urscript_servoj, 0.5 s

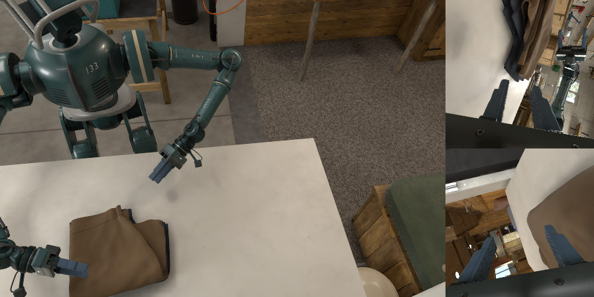R joints 68 29 -69 58 -46 43 18, 671 -70 144, 39 87 -31, -13 -28 -95, 70. L joints 21 78 -51 125 -46 14 15, 402 170 90, 48 -81 -35, 17 -31 94, 31. Torso joints 350. Base. Camera 1024 226 1086, -55 17 -82, 29 96 0
servoj([1.1863, 0.5053, -1.1997, 1.0073, -0.8111, 0.7482, 0.3110]) # right
rq_move(93) # right
servoj([0.3723, 1.3640, -0.8852, 2.1758, -0.8048, 0.2361, 0.2594]) # left
rq_move(182) # left
set_torso([0.350])
set_base([0.000, 0.000, 0.0000])

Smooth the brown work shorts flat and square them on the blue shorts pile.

servoj([0.8183, 1.2855, -1.0900, 2.1880, -1.4870, 0.5887, 1.0650]) # left
rq_move(210) # left
set_base([0.000, 0.000, 0.0001])
